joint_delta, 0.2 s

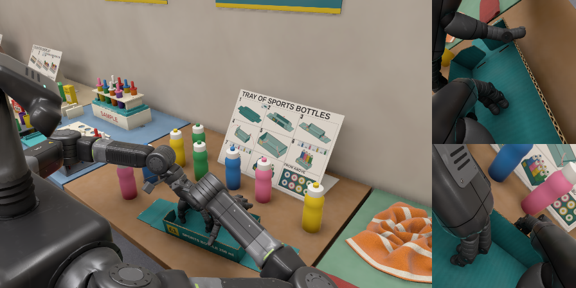R joints 65 33 -67 119 37 -91 63, 460 -70 44, -2 -1 -100, 98 18 -2, 96, tips 16 -37 106, 22 128 109, 4 130 108, -12 131 104, -31 125 83. L joints 81 37 -87 104 85 -50 -13, 446 28 16, 1 0 -100, -23 97 -1, 70, tips 14 -3 124, 24 -88 125, 6 -87 124, -10 -41 65, -21 -39 59. Torso joints 242. Base. Camera -103 -510 699, 68 56 -48, 61 -79 -4

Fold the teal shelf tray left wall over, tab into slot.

R498502498500492506500500t499501501i500499500m500499500r500500500l500501500 L487501492495491509495497t500496501i499500500m500499501r500500499l500500500 T499 B500500500
